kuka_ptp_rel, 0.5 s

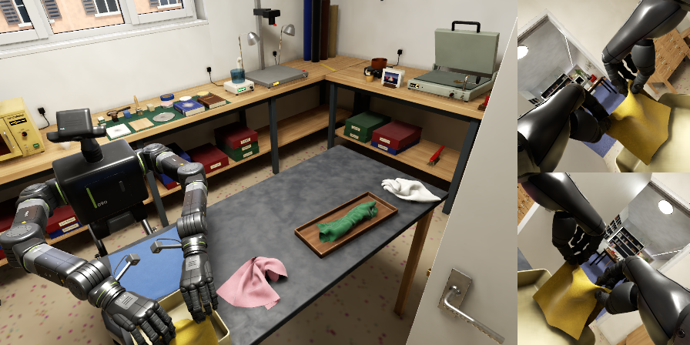R joints 109 11 -97 39 91 -23 3, 832 -52 152, 53 17 -83, 72 42 55, 0, tips 19 43 123, 27 56 126, 5 57 126, -12 51 120, -28 51 109. L joints 106 8 -88 37 83 -26 3, 832 33 153, 53 -17 -83, -72 42 -55, 0, tips 16 -43 122, 16 -57 126, 4 -55 124, -12 -47 119, -28 -52 109. Torso joints 178. Base. Camera 1296 -66 823, -70 47 -54, 59 80 -8

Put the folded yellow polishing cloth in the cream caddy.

R: PTP_REL {A1 0.58, A2 3.84, A3 -3.57, A4 8.71, A5 -4.91, A6 -1.32, A7 10.39}
L: PTP_REL {A1 0.42, A2 3.92, A3 -4.96, A4 8.98, A5 -3.30, A6 -1.43, A7 10.35}
